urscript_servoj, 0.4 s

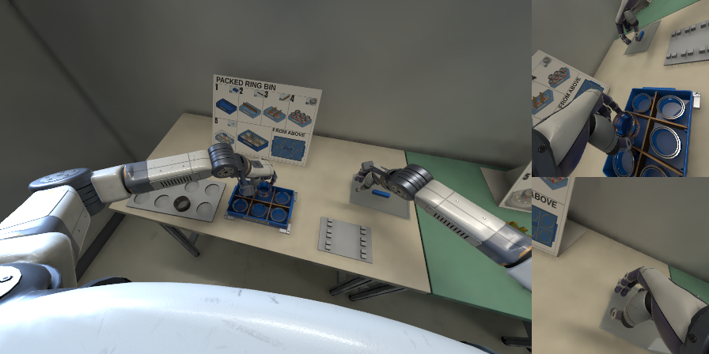R joints 36 54 -57 101 34 -51 66, 572 -256 68, 4 25 -97, 98 -18 0, 29, tips 15 25 125, 23 69 126, 6 69 125, -10 40 66, -21 39 59. L joints 49 44 -75 108 50 -47 15, 499 77 82, 2 -4 -100, -64 77 -5, 32, tips 15 -14 124, 15 -77 125, 7 -44 64, -10 -42 56, -22 -41 51. Torso joints 830. Base. Head 9 54. Camera 122 11 672, 58 9 -81, 16 -99 0
servoj([0.6359, 0.9413, -0.9964, 1.7610, 0.5899, -0.8854, 1.1520]) # right
rq_move(177) # right
set_thumb([0.015, 0.025, 0.125]) # right
set_index([0.023, 0.069, 0.126]) # right
set_middle([0.006, 0.069, 0.125]) # right
set_ring([-0.010, 0.040, 0.066]) # right
set_little([-0.021, 0.039, 0.059]) # right
servoj([0.8638, 0.7611, -1.3006, 1.8799, 0.8643, -0.8192, 0.2617]) # left
rq_move(171) # left
set_thumb([0.015, -0.014, 0.124]) # left
set_index([0.015, -0.077, 0.125]) # left
set_middle([0.007, -0.044, 0.064]) # left
set_ring([-0.010, -0.042, 0.056]) # left
set_little([-0.022, -0.041, 0.051]) # left
set_torso([0.830])
set_base([0.000, 0.000, 0.0000])
set_head([0.1575, 0.9487])

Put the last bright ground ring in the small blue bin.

rq_move(176) # right
servoj([0.8086, 0.7474, -1.3122, 1.8284, 0.8153, -0.7493, 0.2469]) # left
rq_move(211) # left
set_thumb([0.016, -0.028, 0.122]) # left
set_index([0.016, -0.064, 0.123]) # left
set_middle([0.007, -0.044, 0.063]) # left
set_little([-0.021, -0.041, 0.051]) # left
set_base([0.000, 0.000, 0.0002])
set_head([0.1565, 0.9484])
